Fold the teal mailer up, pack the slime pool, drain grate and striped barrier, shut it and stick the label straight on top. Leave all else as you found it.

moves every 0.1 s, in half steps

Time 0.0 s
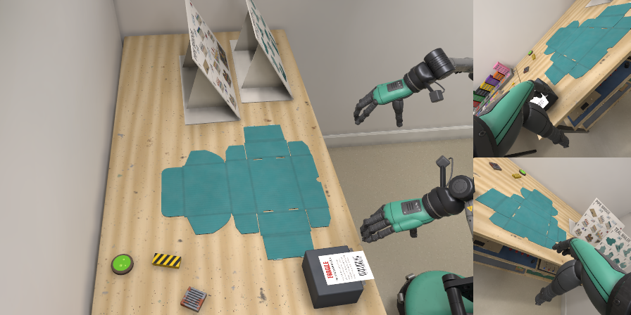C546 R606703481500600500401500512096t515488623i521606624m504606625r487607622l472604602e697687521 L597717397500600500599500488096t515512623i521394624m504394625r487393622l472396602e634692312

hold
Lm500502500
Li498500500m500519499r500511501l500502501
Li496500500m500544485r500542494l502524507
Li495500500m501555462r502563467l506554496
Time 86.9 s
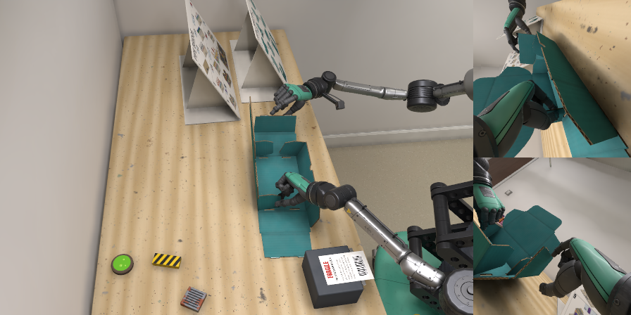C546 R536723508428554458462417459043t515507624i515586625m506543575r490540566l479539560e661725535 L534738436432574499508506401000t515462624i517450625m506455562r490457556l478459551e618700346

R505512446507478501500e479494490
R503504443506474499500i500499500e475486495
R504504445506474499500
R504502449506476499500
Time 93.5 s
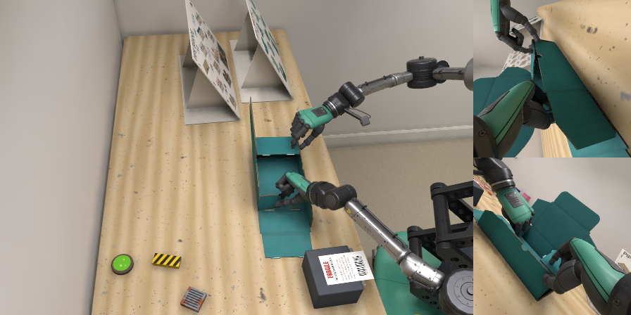C546 R550727481454585475426448459014t515525624i515563625m507544566r490542559l479540554e660710549 L534738436433574499508507401000t516463624i517450625m506455562r490457556l478459551e618700346

R504502498503496496500i500499500m500500501
R502502499504498491500t500502500i500497500r500500501l500500501
R497502499508498485500
R495502498512496483500t500501500m500500501
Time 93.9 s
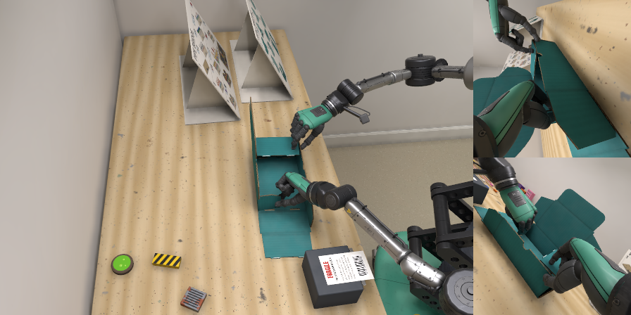C546 R550727480460589478423455455013t515525624i515563625m507544567r490541560l478540554e658708549 L534738436433574499508506401000t516463624i517451625m506455562r490457556l478459551e618700346

R496502497513496482500m500500502r500500501l500500501
R496502497513498480500m500500503r500499502l501500502
R495502498511498481500
Ri500498500m500500502r500499502l500499502
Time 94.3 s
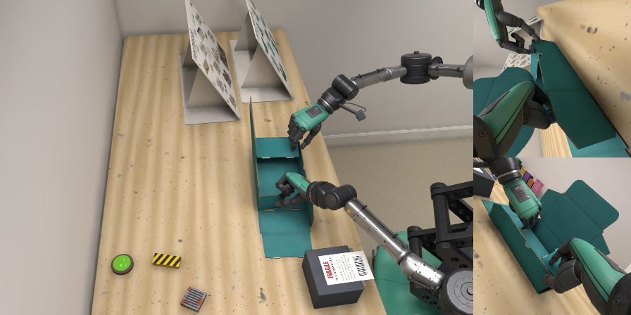C546 R550728480473595485419469450013t515525624i515562625m507544570r490541562l479540556e652704546 L534738436433574499508506401000t516463624i517451625m506455562r490457556l478459551e618700346

R498500501503500496500i500499500m500500502
Rt499500500r500500502
Rl500500501
R500502500m500500501
R503504505t500495501i500506501
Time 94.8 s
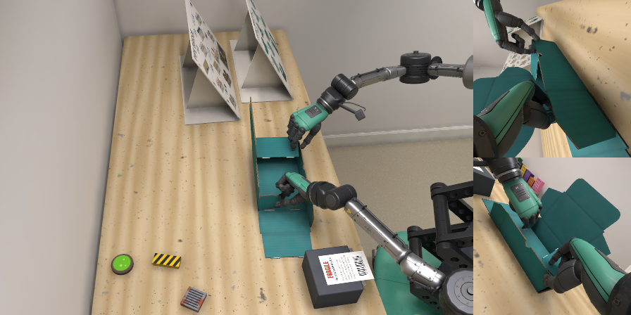C546 R550728480473595485419469450013t515525624i515562625m507544572r490540564l478539558e651704546 L534738436433574499508506401000t516463624i517451625m506455562r490457556l478459551e618700346

R506506508t500487501i500518501m499500502r500500501l501500501
R506506508t500482500i500524500r500500502
R504504504t500485500i500522499m500500502l500500501
R504502503i500515498m500500501l500500501
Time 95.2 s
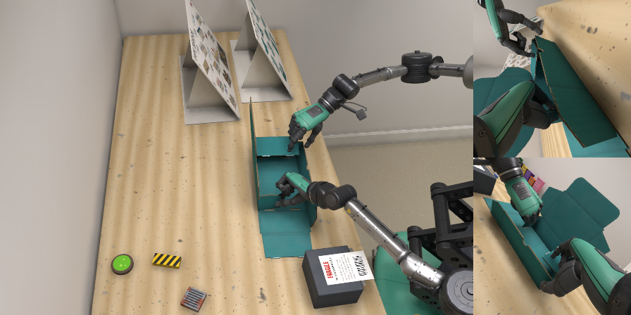C546 R551728481473595485419469450041t515508625i515585626m506543574r491540566l479539559e653704547 L534738436433574499508506401000t516463624i517451625m506455562r490457556l478459551e618700346

R505500502i500509498
R505500502
R504502500
R504502500i500499500
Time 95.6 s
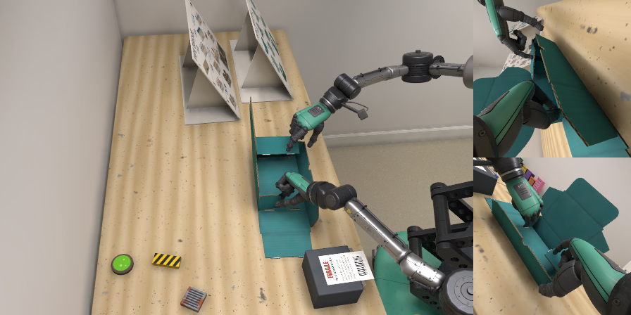C546 R552728482473595485419469450049t515505625i515594624m506543574r490540566l479539559e654704548 L534738436433574499508506401000t516463624i517451625m506455562r490457556l478459551e618700346

R504502500i500498501
R505502502i500496501
R505502502500498500500i500495501
R500502504501492502500i500494501
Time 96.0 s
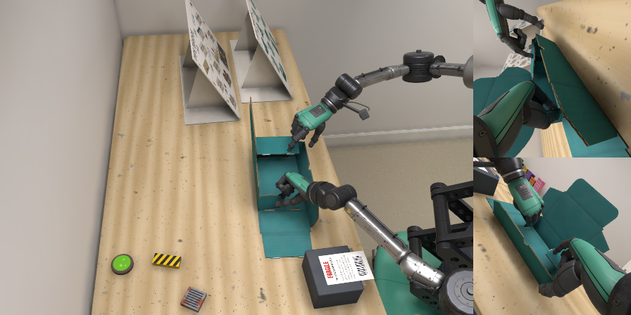C546 R553729482472595485419469450049t515505625i515594624m506543574r490540566l479539559e655704549 L534738436433574499508506401000t516463624i517451625m506455562r490457556l478459551e618700346

R495504507502484504500i500493501
R493506508501480506500i501493501
R491506509501480506500i501493501
R491508509501482506500i501493501
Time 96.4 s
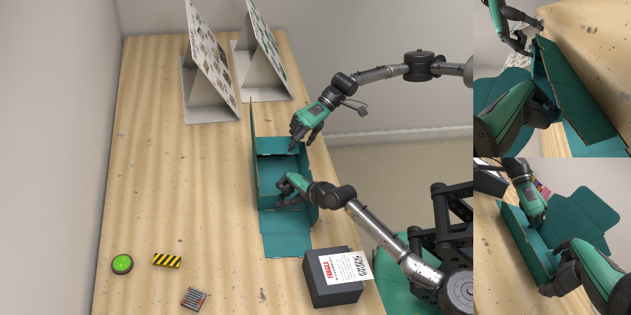C546 R552729483470594482428465440048t515505625i515591625m506543574r490540566l479539559e655704549 L534738436433574499508506401000t516463624i517451625m506455562r490457556l478459551e618700346

R490508507503480505500i500492501
R490508507503480505500
R489508510504480507500
R487510511504482507500i500493500
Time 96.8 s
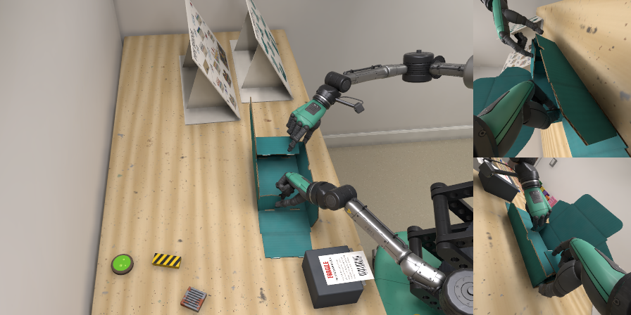C546 R550729484467592479439462430047t515505625i516589626m506543574r490540566l479539559e654704548 L534738436432574499508507401000t516463624i517451625m506455562r490457556l478459551e618700346

R487510509503482505500i499493500
R486510507504482504500
R484510508505480506500
R477508507506478508500
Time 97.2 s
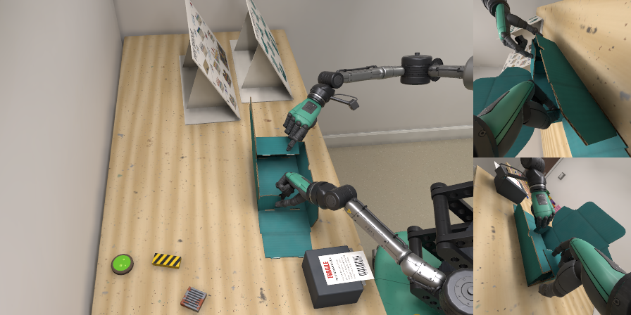C546 R548729485465590476451461422046t515505625i515588625m506543574r490540566l479539559e652705546 L534738436432574499508506401000t516463624i517451625m506455562r490457556l478459551e618700346

R470508506505478506500
R464506504505478506500
R465506502504478504500
R476504501503486501500
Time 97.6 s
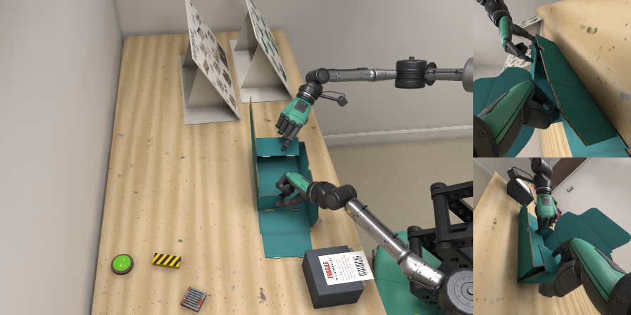C546 R542729486464589473467460414045t515505625i515586625m506543574r490540566l479539559e645705539 L534738436432574499508506401000t516463624i517451625m506455562r490457556l478459551e618700346

Ri500497500
hold
Ri500498500
R496504502502500499500i500495500
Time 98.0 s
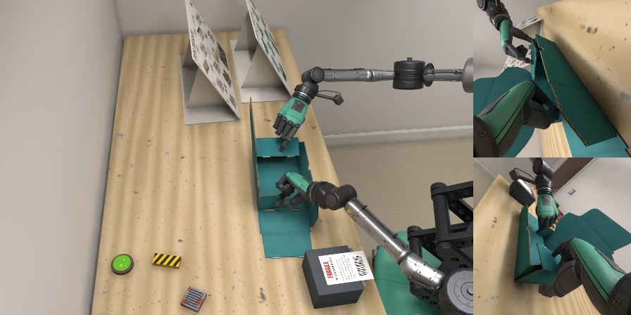C546 R541729485465589472469460414045t515505625i515586625m506543574r490540566l479539559e643704537 L534738436432574499508506401000t516463624i517451625m506455562r490457556l478459551e618700346

R495504498500498500500t500503500
R491504496500496500500
R490504494498498501500
R487502493496498502500t500503499i500499500
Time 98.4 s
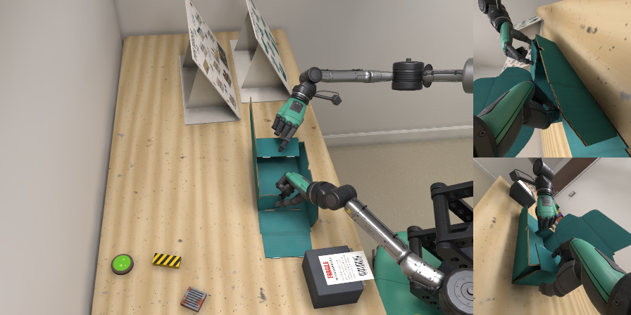C546 R540729484465588470471459414041t515507625i515583625m506543574r490540566l479539559e642704535 L534738436433574499508506401000t516463624i517451625m506455562r490457556l478459551e618700346

R487502493496500502500t500503500i500501500
R489502492498500501500t499503500
R492502493498500501500t500502500i501496500
R493500495t500506500i501491500m500500498r500500498l500500499
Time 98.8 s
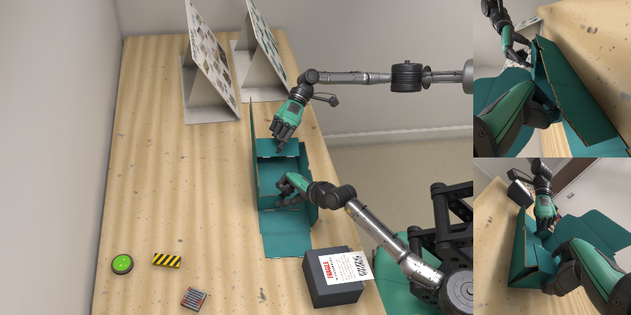C546 R538730483464588468472457414037t515511624i515582625m506543574r490540566l479539559e641704533 L534738436433574499508506401000t516463624i517451625m506455562r490457556l478459551e618700346

Ri501491500m500500497l500500498
Rt500507500r500500497
R499502498t500508499i500493499m500500498l500500498
Rt501508499m500500498r499500498
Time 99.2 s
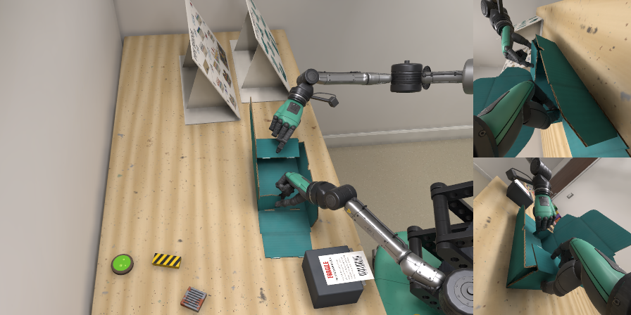C546 R537729483464587468472457414033t515513624i515578625m506544571r491540563l478539557e640704533 L534738436433574499508506401000t516463624i517451625m506455562r490457556l478459551e618700346

Ri500493499l500501498
Rt501507500i500493500m500500498r500501498
Rt501507500m500500497r500501498l501501498
R500502500500502500500t501508500r500501498
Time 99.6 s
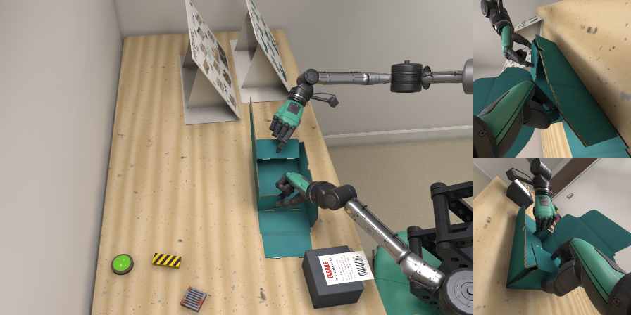C546 R537729483464587468472457414032t515514624i515577625m506544568r490541561l479540555e640704533 L534738436433574499508506401000t516463624i517451625m506455562r490457556l478459551e618700346

R500500504496512502500t501508499m501500500
R500500509496522500500t501509499i501493499m500500502r500500501l500499501e523506529
R499502507510520493500t501509499i501492499
R498508501524510486500m500500502
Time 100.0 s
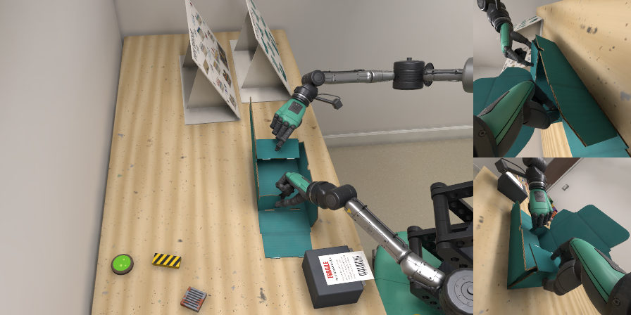C546 R538729484463589474461460417027t514518624i515577625m506544569r490541561l478540556e643704537 L534738436432574499508506401000t516463624i517451625m506455562r490457556l478459551e618700346

R496512500533504481500t502504500r500500501l500500501
R496518504535504480500t501504500
R496522509526502485500t501505500i501489499
R498526514515500490500t501506499i501488499
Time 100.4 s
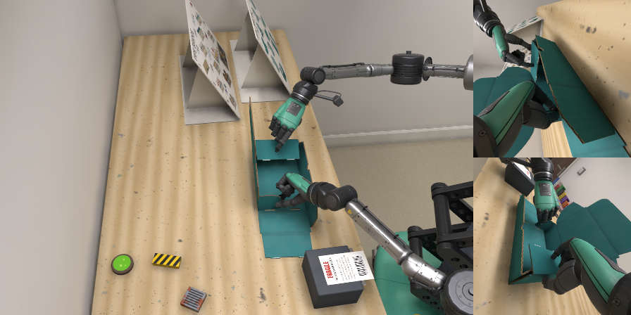C546 R538728483470595489458477412025t515521624i515579625m507544570r490541562l478540556e638697535 L534738436432574499508507401000t516463624i517451625m506455562r490457556l478459551e618700346

R500528518511498495500t501506499i501486499
R500530518509496496500t501507499i502483498m500500499
R500530518509496496500t501506499r500500499l501500499
R500530518508496494500t501506499i503479497
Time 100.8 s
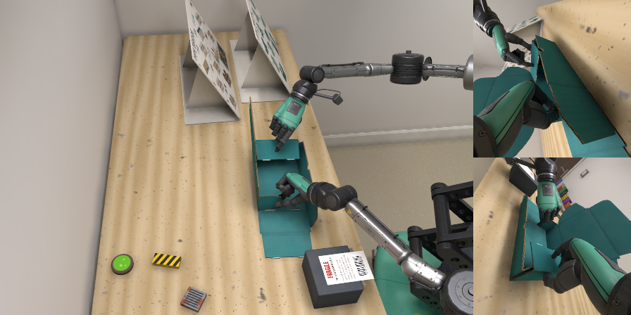C546 R538728484470595490462478410022t515526624i514582626m507544569r490541562l479540556e638696535 L534738436432574499508507401000t516463624i517451625m506455562r490457556l478459551e618700346

R501530520508496494500t501506499i503477497m500500499
R501530520508496494500t501507498i503475496r500500499
R503530519t501507498i504473496m500500499l500501499
R503530519t500507498i504472496m500500499
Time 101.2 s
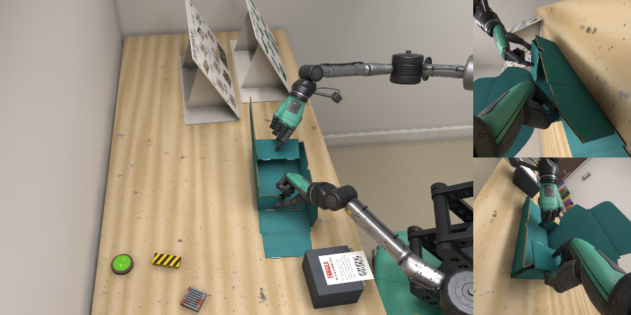C546 R539728485470595489464478409020t515529623i513584625m507544568r490541561l479540555e638696535 L534738436432574499508507401000t516463624i517451625m506455562r490457556l478459551e618700346

Rt501507498i505470495m500500499r500501499
R500530513510502493500t501508498i505470495m500500499l500500499
R496536509515502490500t501509498i505469495m500500499r500500499
R493542508520504486500t501510497i505468494
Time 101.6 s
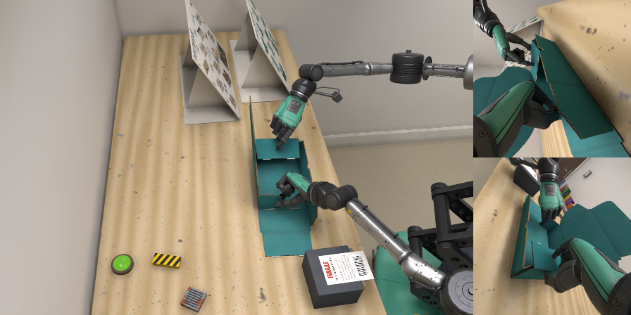C546 R539728485472596492463481409019t515529623i513583625m507544567r490542560l478540554e638696535 L534738436432574499508506401000t515463624i517451625m506455562r490457556l478459551e618700346

R490550507524504481500t502511497i505467494m500501499r500500499
R489556510524506481500t502513496i505466493m500501499l500500499
R491558513521506485500t502515496i505466493m500500499r499501499
Rt502518494i505466492m500500499
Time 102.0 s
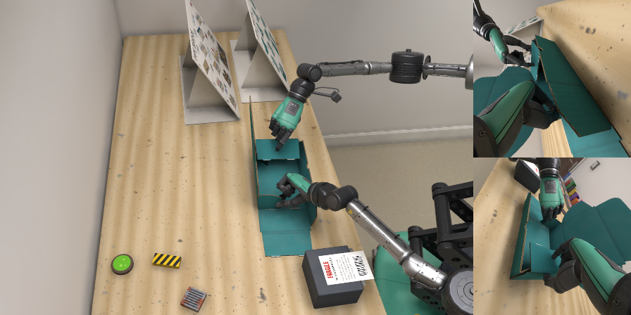C546 R538727484476597498462488408021t515526623i514580625m507544566r490542559l478540553e635692531 L535738436432574499508507401000t515463624i517451625m506455562r490457556l478459551e618700346

Rt502520494i505465492m500500499r500501499
Rt503521493i506464491m500500499r500500499l501501499
Rt503523493i506463491m500500499
R494562519509502491500t503524492i506462490r500500499l500501499
R496562515502500495500
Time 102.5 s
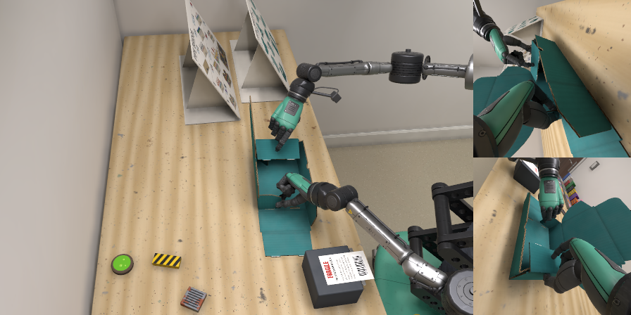C546 R538727484475597496462486409021t515527623i515580625m507544565r490542558l479541552e635693531 L535738436432574499508507401000t515463624i517451625m506455562r490457556l478459551e618700346

R498562514498498496500t503525491i505460489m500501499r500501499
R499560512496498497500
R498560510488496499500t504524491i505458487m500500499r500501499l500500499
R500558509481494503500
